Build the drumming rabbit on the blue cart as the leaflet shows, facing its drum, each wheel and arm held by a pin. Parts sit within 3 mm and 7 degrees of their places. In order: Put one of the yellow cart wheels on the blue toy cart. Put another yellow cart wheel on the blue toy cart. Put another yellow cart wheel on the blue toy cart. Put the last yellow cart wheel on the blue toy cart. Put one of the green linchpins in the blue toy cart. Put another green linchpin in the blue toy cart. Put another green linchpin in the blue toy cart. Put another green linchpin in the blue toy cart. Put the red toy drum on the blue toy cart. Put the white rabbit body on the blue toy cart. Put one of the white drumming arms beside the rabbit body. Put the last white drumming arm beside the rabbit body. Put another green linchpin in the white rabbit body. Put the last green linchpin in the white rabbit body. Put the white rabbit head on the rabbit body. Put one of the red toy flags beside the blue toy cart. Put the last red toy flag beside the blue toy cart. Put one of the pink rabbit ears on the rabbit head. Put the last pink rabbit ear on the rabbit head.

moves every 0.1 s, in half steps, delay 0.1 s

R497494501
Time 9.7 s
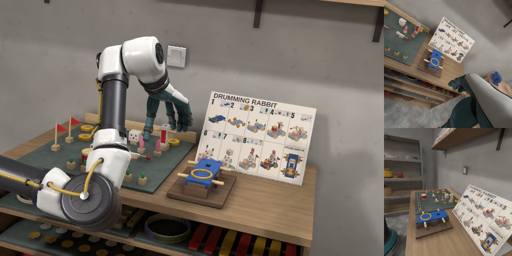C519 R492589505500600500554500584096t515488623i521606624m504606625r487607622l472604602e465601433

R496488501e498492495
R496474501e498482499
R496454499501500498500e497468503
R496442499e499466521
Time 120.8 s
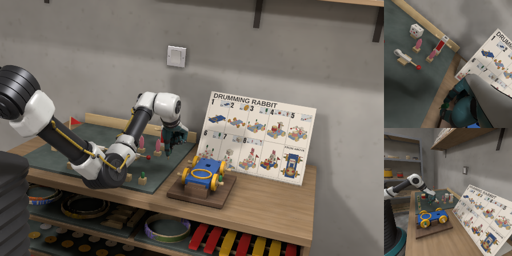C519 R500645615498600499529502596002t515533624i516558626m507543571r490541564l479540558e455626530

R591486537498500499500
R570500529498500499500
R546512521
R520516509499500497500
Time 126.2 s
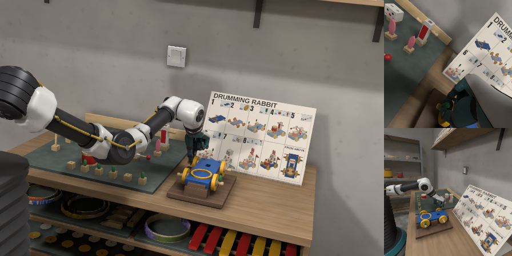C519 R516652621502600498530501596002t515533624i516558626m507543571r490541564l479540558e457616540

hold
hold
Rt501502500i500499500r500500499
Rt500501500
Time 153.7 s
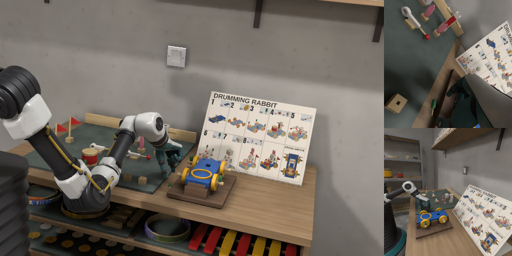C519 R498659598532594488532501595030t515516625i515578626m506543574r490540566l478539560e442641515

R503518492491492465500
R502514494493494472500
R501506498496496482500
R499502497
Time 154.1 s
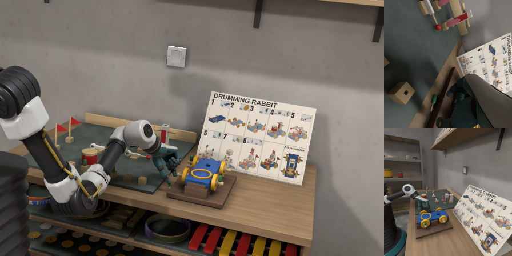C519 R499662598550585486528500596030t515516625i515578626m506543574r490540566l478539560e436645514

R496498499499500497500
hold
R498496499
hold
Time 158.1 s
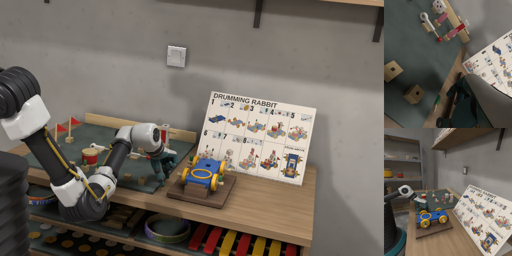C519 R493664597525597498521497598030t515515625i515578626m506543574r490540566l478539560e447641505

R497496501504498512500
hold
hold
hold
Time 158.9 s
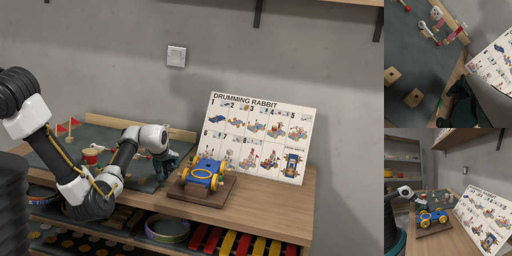C519 R493666598514599502520496598030t515515625i515578626m506543574r490540566l478539560e450640504

R498516499
R496514499499500502500
R496508501
hold
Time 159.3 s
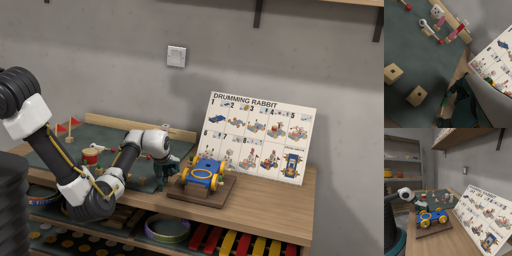C519 R492669598511599502520496598030t514515625i515578626m506543574r490540566l478539560e450640503

R498500499
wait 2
Rt501506500i500494500
hold
Ri500493500
Rt501506500i500493500
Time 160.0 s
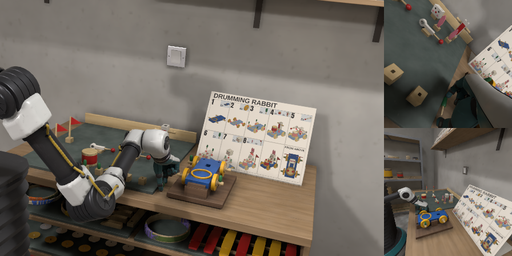C519 R492669598511599502520496598025t515517625i515573626m506543574r490540566l478539560e450640503

Ri500493500
Rt500506499i500493499
Rt500504499i500496499
Rm500500499r500500499l501500499
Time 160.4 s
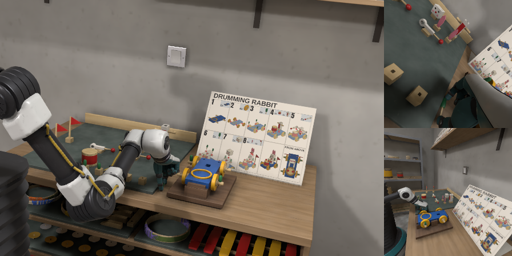C519 R493669598511599502520496598021t514519625i515568626m506543574r490540566l478539560e450640503

Rm500500498r500500498l501500498
Rt501503500i500497500
hold
Rm500500499
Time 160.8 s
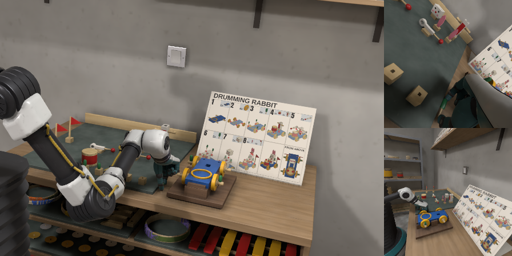C519 R493669598511599502520496598019t514521624i515566626m506543572r490540564l479539558e450640503

Rt501504500i501497499
R498496499
R498486499t501503500i500499500
R498474499501500498500t501500500i500504500m500500502r500500501l500500501
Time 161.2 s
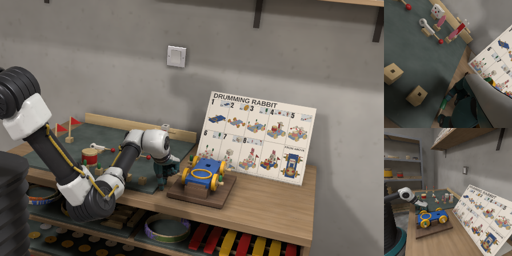C519 R493669598511599502520496598015t515523624i516564625m506543571r490540564l479539558e450640503

R494474498496502492500t500498500i499508500r500500502l500500502
R491484495493504489500m500500502
R489492494490504486500m500500501
R490494492488506485500i500502500
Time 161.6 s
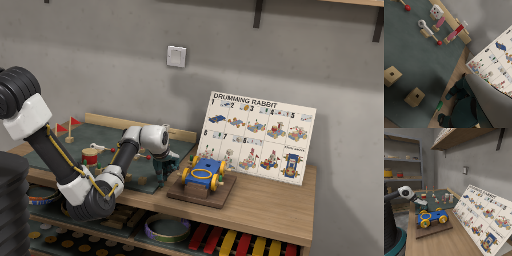C519 R492666597516599499522498598020t515522624i515571625m506543573r490540566l479539560e448641505

R490494492488506485500
R490494492488506485500
R491494495489506483500
R489496494489506483500
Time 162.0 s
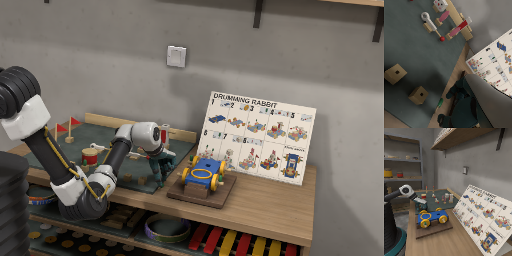C519 R491665596525596490525503597021t515522624i515572625m506543574r490540566l479539560e441643509

R490496492489506483500
R490496492488506485500
R492496493488506485500
R492496493490504486500
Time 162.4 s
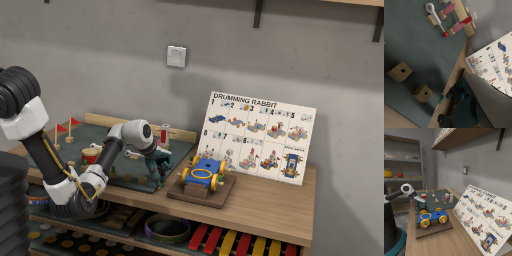C519 R490665594534592482530507595021t515522624i515572625m506543574r490540566l479539560e434645513

hold
hold
hold
hold
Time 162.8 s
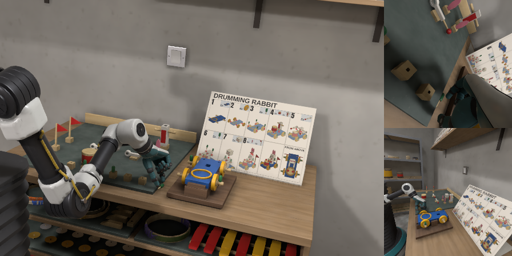C519 R489665593539590479532509594021t515522624i515572625m506543574r490540566l479539560e432646514

R497500497498502499500
R495504496
R496506494
R498504495501500498500
R502500494
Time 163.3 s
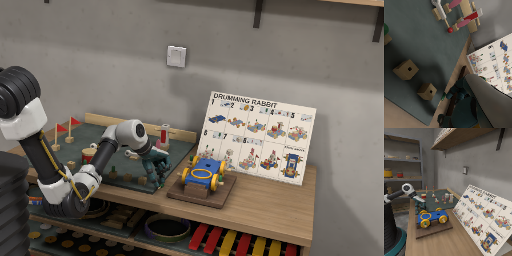C519 R489666593539589478532509594021t515522624i515572625m506543574r490540566l479539560e431646514

R504498495
R508498496
R508498496
R508496496
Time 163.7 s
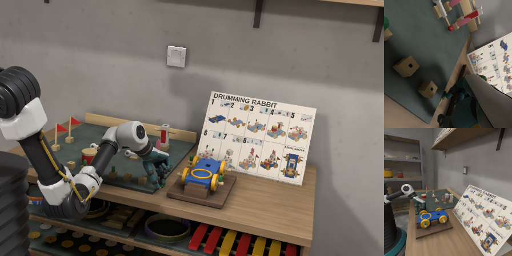C519 R491667592539589478532509594021t515522624i515572625m506543574r490540566l479539560e433646513

R506498496
R505498498
R506498496
R508496496
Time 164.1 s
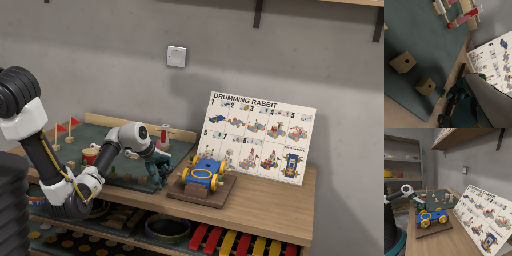C519 R492667591539589478532509594021t515522624i515572625m506543574r490540566l479539560e434646512

R508498496
R508498496
R507498498
R506500496
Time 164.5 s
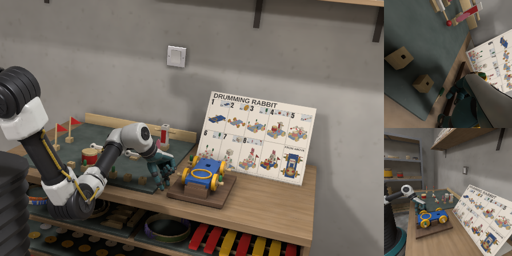C519 R494667591539589478532509594021t515522624i515572625m506543574r490540566l479539560e436645511

R505500498
R503498497
hold
hold
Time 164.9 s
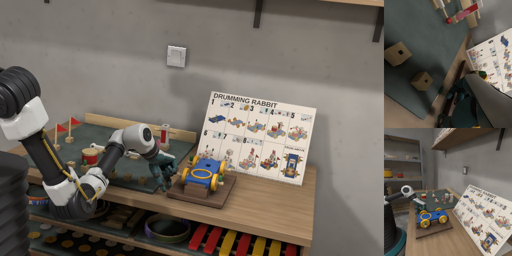C519 R495668591539589478533509594021t515522624i515572625m506543574r490540566l479539560e437645511

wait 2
R496498501497502501500
R496500501495502502500
R497500501495502502500
R497500501496502501500
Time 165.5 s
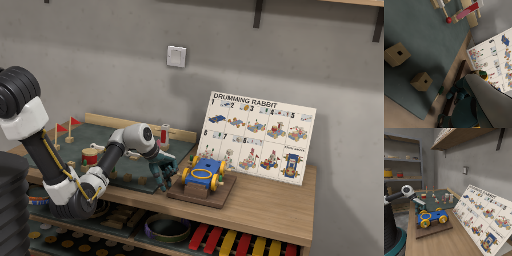C519 R495668591538589476533511594021t515522624i515572625m506543574r490540566l479539560e437645513

R497500501497502501500
R496500501
R496502499
R496504499
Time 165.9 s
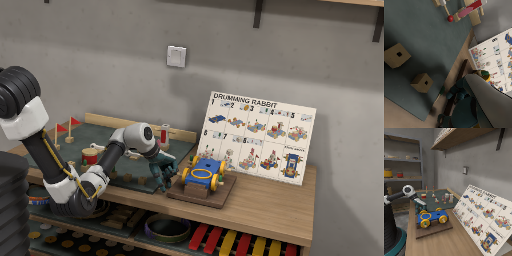C519 R495668591537589474534513593021t515522624i515572625m506543574r490540566l479539560e436645514

R498504499498500499500
hold
hold
hold
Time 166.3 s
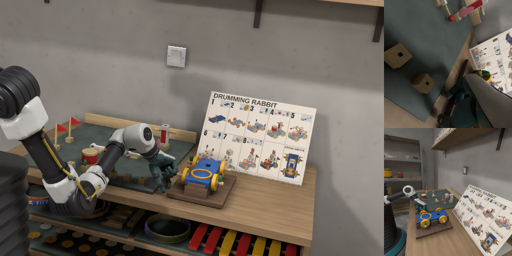C519 R495669591538589473534513593020t515522624i515572625m506543574r490540566l479539560e436645514

R497490497503498499500
R495480496507496498500i500501501
R485474499
R476478502504498499500
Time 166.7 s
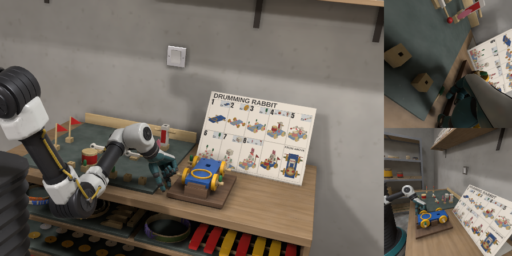C519 R494667591539589477533510594021t515522624i515573626m506543574r490540566l479539560e436645512

R466486507
R466496507
R475500504
R487504502
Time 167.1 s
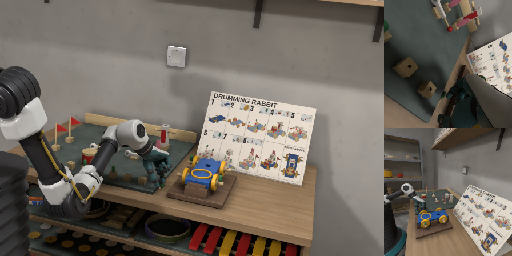C519 R489666592539589478532510594021t515522624i515573626m506543574r490540566l479539560e431646514

R496504499
hold
R499500497500500500500i500500499
hold
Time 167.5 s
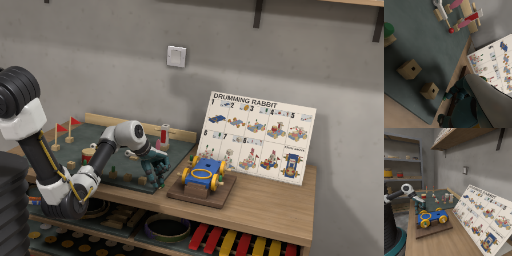C519 R488666592539589478532509594021t515522624i515573625m506543574r490540566l479539560e431647513

hold
Ri500499500
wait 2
R501498498
R505498498i501498500
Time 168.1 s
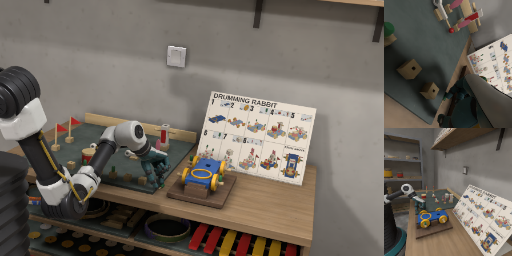C519 R488666592539589478532509594021t515522624i515573625m506543574r490540566l479539560e431647513

R508496496
R506498496
R505498498
R503498497i500499501
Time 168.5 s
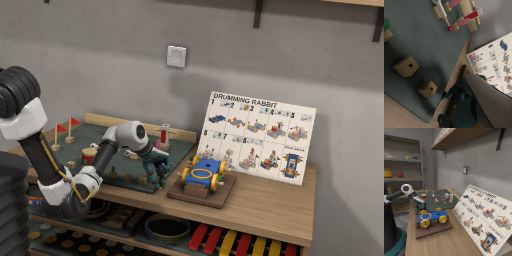C519 R490666592539589478532509594020t515522624i515572625m506543574r490540566l479539560e432646513

R503498497
R503498497
hold
hold
